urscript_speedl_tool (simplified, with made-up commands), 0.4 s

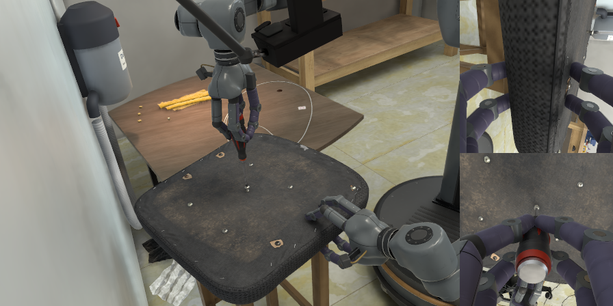R -45 498 853, 0 100 0, 54 0 84, 0, tips 23 -10 176, 22 8 174, -22 7 174, -22 -10 174. L 126 706 724, -55 42 72, -26 -91 33, 63, tips 23 46 175, 22 -37 175, -22 -36 175, -22 46 175. Camera 873, -7 54 84, 99 14 0

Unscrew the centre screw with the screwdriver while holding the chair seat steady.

right: speedl(in_tool([-0.001, 0.000, 0.000, 0.00, -0.01, -1.90]), a=5)
right: rq_move(255)
right: set_thumb([0.000, 0.000, 0.000])
right: set_index([0.000, 0.000, 0.000])
right: set_middle([0.000, 0.000, 0.000])
right: set_ring([0.000, 0.000, 0.000])
left: speedl(in_tool([0.000, 0.000, 0.000, 0.00, 0.00, 0.00]), a=5)
left: rq_move(172)
left: set_thumb([0.000, 0.000, 0.000])
left: set_index([0.000, 0.000, 0.000])
left: set_middle([0.000, 0.000, 0.000])
left: set_ring([0.000, 0.000, 0.000])
